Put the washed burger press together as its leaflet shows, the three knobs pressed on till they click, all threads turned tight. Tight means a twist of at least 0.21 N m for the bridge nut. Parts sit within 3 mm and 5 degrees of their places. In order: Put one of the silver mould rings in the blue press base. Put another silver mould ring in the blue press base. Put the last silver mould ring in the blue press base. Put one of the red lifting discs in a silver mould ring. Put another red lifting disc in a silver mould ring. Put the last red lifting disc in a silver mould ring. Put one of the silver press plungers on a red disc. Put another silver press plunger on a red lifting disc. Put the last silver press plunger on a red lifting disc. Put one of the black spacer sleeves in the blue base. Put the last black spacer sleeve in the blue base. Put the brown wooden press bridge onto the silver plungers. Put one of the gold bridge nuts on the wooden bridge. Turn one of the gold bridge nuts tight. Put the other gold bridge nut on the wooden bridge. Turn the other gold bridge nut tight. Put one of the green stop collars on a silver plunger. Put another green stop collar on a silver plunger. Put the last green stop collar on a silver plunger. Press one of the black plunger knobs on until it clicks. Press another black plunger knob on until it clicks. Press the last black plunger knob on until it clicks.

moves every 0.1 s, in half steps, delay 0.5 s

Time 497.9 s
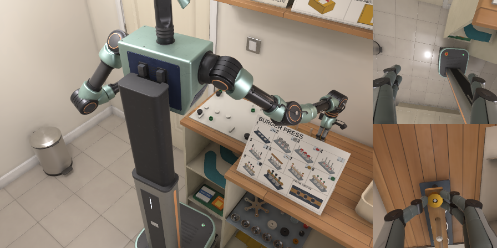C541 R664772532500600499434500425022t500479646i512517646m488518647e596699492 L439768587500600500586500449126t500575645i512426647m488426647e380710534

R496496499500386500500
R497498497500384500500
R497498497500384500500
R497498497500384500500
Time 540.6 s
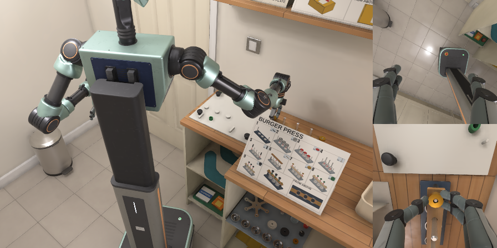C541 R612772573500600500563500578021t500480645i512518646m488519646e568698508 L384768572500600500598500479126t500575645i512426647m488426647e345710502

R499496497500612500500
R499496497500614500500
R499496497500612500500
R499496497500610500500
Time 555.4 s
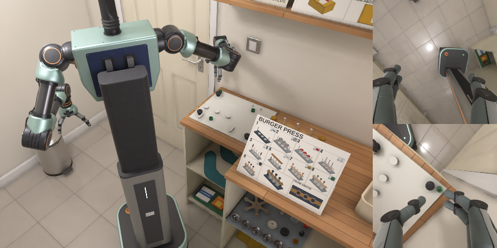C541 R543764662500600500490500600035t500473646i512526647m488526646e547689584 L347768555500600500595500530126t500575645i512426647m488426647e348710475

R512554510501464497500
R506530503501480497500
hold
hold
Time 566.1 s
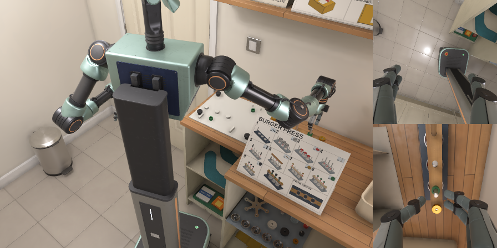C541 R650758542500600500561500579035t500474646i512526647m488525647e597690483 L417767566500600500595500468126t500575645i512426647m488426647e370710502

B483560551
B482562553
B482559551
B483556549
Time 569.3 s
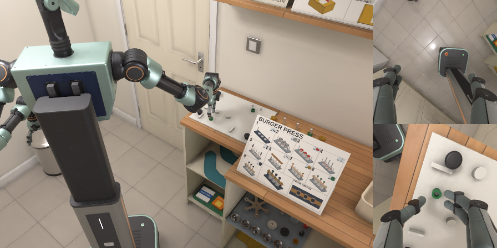C541 R529785599500600500523500597035t500474646i512526647m488525647e506704526 L317768530500600500600500510126t500575645i512426647m488426647e301710452

Rt500506500i500495500m500495500
Rt500506500i500495500m500495500
Rt500506500i500495500m500495500
Rt500501500i500495500m500499500
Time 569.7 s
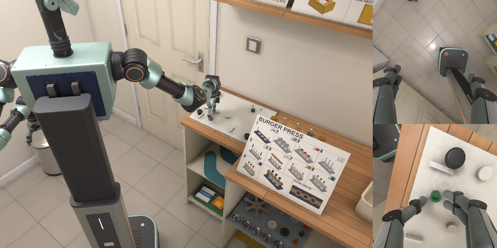C541 R529789599500600500523500597031t500476646i512524647m488524647e503706529 L317768530500600500600500510126t500575645i512426647m488426647e301710452

Rt500503498i500499499m500498499
Rt500506497i500497498m500495498
Rt500509496i500496498m500494498
Rt500507498
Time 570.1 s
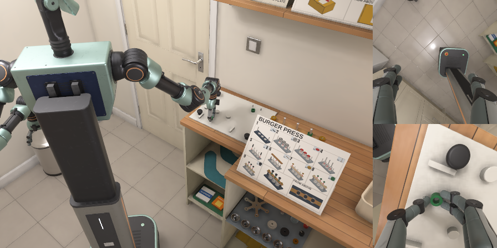C541 R529793600500600500523500597017t500483646i512518647m488518647e501707530 L317768530500600500600500510126t500575645i512426647m488426647e301710452

hold
R499494498
R499472498
R499444498502498499500
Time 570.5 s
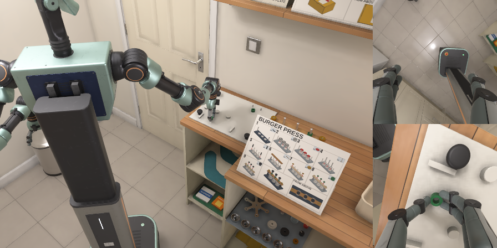C541 R529793599500600500523500597015t500485645i512517647m488517647e502707530 L317768530500600500600500510126t500575645i512426647m488426647e301710452

R500422500502494499500t500507497i500495498
R501406502503492500500m500494498
R501402502503492500500t500508497i500494498m500493498
R501402502503492500500
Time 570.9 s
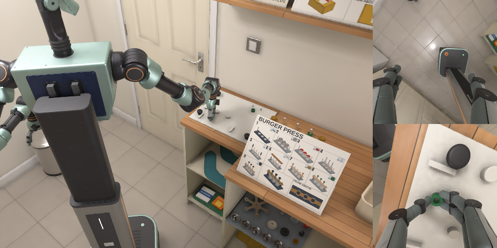C541 R529793599500600500523500597014t500485646i512517646m488517647e502706530 L317768530500600500600500510126t500575645i512426647m488426647e301710452

R501410504503492500500
R501430504501494502500m500493497
R501460502
hold
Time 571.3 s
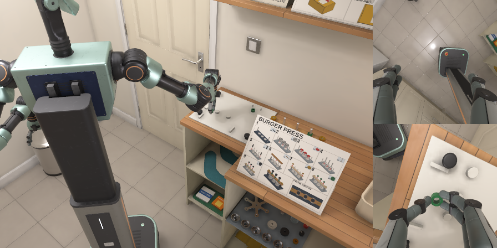C541 R529777600501600502519498598014t500486645i512517646m488517647e510700524 L317768530500600500600500510126t500575645i512426647m488426647e301710452

R499496498
hold
B500499499
B503495494
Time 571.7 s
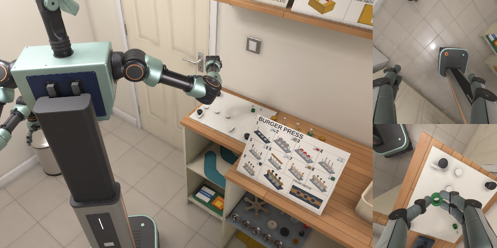C541 R530758601501600504514496599014t500486645i512516646m488516647e519687521 L317768530500600500600500510126t500575645i512426647m488426647e301710452

B509487485
B515477474
B521467464
B526459454
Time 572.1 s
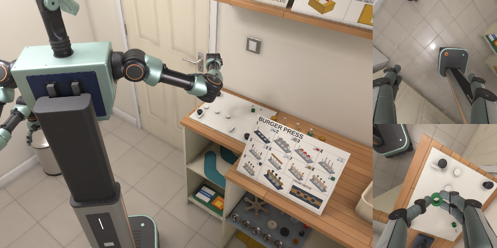C541 R530757601501600503514496599014t500486645i512516646m488516646e520686521 L317768530500600500600500510126t500575645i512426647m488426647e301710452

B528454448
B531449442
B533445438
B533445437
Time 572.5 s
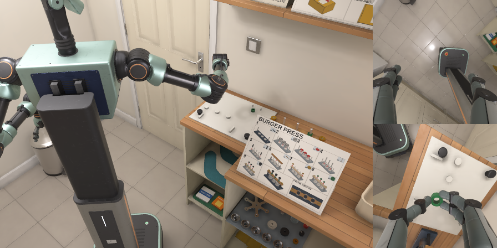C541 R542755597502600504520496598014t500486645i512516646m488516646e526686519 L325768539501600501600499504126t500575645i512426647m488426647e305710460

B532445438
B531448441
B529451444
B525459453
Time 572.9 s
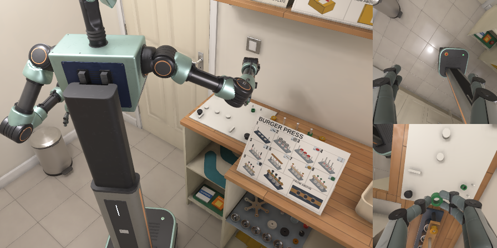C541 R580757586501600503536497593014t500486645i512516646m488516646e549686512 L357768565500600500599500487126t500575645i512426647m488426647e321710488

B521466461
B517474470
B511483480
B505492491
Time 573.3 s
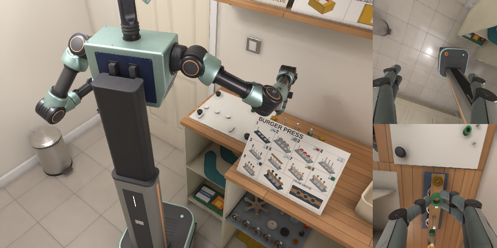C541 R620757564502600503553497585014t500486645i512516646m488516646e575686497 L396768586500600500595500469126t500575645i512426647m488426647e347710518

hold
hold
hold
hold
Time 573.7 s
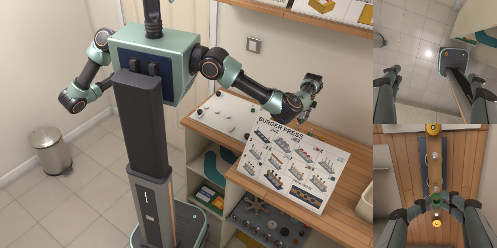C541 R640757550502600503561497579014t500486645i512516646m488516646e590686485 L419767594500600500591500459126t500575645i512426647m488426647e366709534

hold
hold
hold
hold
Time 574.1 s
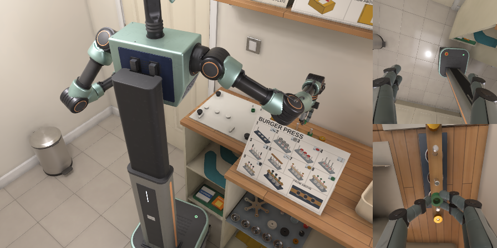C541 R641757547502600503562496578014t500486645i512516646m488516646e592686483 L422768595500600500591500458126t500575645i512426647m488426647e368709536

hold
R483496511
R473498522499498502500
R475506521
